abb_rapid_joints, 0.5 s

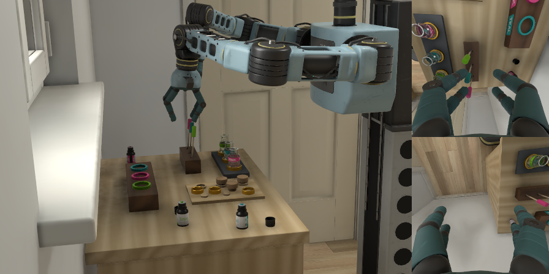R joints 99 58 -81 112 92 -99 -32, 468 -234 201, 17 -1 -99, 8 100 0, 112, tips 19 -66 131, 19 66 131, -19 66 131, -19 -66 131. L joints 93 15 -83 80 88 -91 -115, 520 0 157, 10 -9 -99, 99 1 10, 42, tips 19 29 131, 19 -29 131, -19 -30 132, -19 30 131. Torso joints 624. Base. Camera 684 1572 522, -14 -95 -26, -99 15 -3
T_ROB_R: MoveAbsJ [98.6,58.2,-80.6,111.5,91.9,-98.7,-31.8], vmax, fine, tool0;
T_ROB_R: g_MoveTo 111.7;
T_ROB_R: Set_thumb [18.6,-65.9,131.1];
T_ROB_R: Set_index [18.6,65.7,131.2];
T_ROB_R: Set_middle [-18.6,65.7,131.2];
T_ROB_R: Set_ring [-18.6,-65.7,131.2];
T_ROB_L: MoveAbsJ [93.1,15.2,-82.7,79.8,88.3,-91.3,-115.1], vmax, fine, tool0;
T_ROB_L: g_MoveTo 41.8;
T_ROB_L: Set_thumb [18.5,29.0,130.9];
T_ROB_L: Set_index [18.6,-29.0,131.1];
T_ROB_L: Set_middle [-18.6,-29.7,131.5];
T_ROB_L: Set_ring [-18.6,29.7,131.5];
Set_torso [624.3];
Set_base [0.0,0.0,0.0];

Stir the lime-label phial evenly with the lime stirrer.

T_ROB_R: MoveAbsJ [98.6,58.2,-80.6,111.5,91.9,-98.7,-31.9], vmax, fine, tool0;
T_ROB_L: MoveAbsJ [94.4,17.3,-83.6,87.6,88.6,-96.0,-117.2], vmax, fine, tool0;
T_ROB_L: g_MoveTo 41.9;
T_ROB_L: Set_thumb [17.9,29.5,130.9];
T_ROB_L: Set_middle [-18.6,-30.0,131.5];
T_ROB_L: Set_ring [-18.6,30.1,131.5];
Set_base [0.0,-0.1,0.0];
